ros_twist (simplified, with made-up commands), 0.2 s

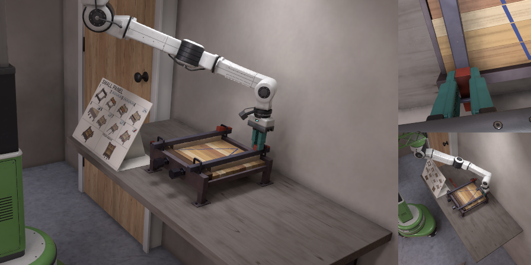R 756 -502 153, -1 0 -100, 0 100 0, 19. Base. Camera -550 -1696 842, 60 72 -35, 78 -62 8

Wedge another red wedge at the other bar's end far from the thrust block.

twist: {linear: {x: 0.039, y: -0.001, z: 0.000}, angular: {x: 0.00, y: 0.00, z: 0.00}}
gripper: {position: 0.000}
cmd_vel: {linear: {x: 0.000, y: 0.000}, angular: {z: 0.00}}
